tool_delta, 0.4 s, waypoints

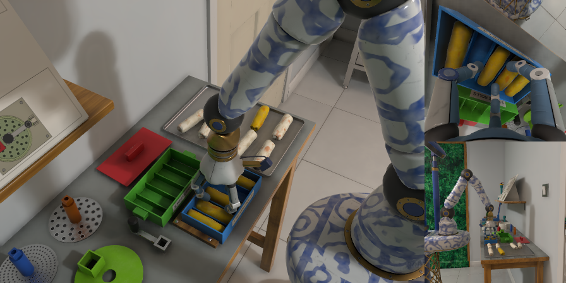R 14 716 519, -1 100 -1, -53 -1 -85, 48, tips 0 -33 147, 28 15 146, -28 16 146. Base. Camera 754, -1 72 70, 100 1 0

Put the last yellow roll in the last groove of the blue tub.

R499494481500500501502t500500500i502502500m499501500 B500500500
